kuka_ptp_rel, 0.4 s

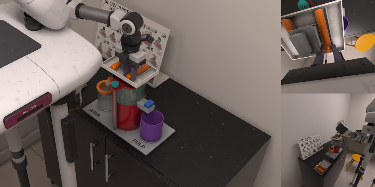R joints -68 110 63 136 56 93 -75, 521 -43 304, 0 0 -100, 1 -100 0, 27. Torso joints 670. Base. Camera -380 -844 1267, 58 48 -66, 67 -74 5

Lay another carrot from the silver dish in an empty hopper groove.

PTP_REL {A1 -0.14, A2 2.07, A3 -4.75, A4 -3.91, A5 -4.52, A6 3.43, A7 1.21}
